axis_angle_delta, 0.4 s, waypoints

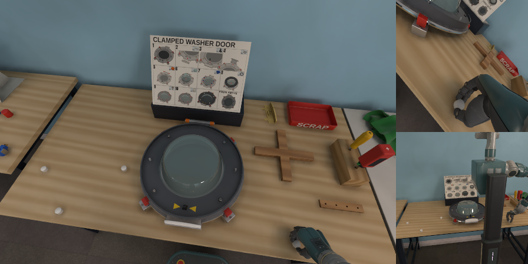R 235 -329 818, 1 -2 -100, 96 27 0, 16, tips 15 30 124, 24 60 125, 7 61 125, -10 40 60, -21 40 54. Base. Camera 122 3 1604, 57 8 -82, 13 -99 0

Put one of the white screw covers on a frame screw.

position: 2.1 1.6 3.0; rotation: -0.63 0.70 0.35 4.6; gripper: 0.1; thumb: 0.1 0.9 -0.2; index: -0.1 -0.4 -0.1; middle: 0.0 -0.5 -0.2; ring: 0.0 0.1 -0.3; little: 0.0 0.1 -0.2
base: 0.0 -0.1 0.0
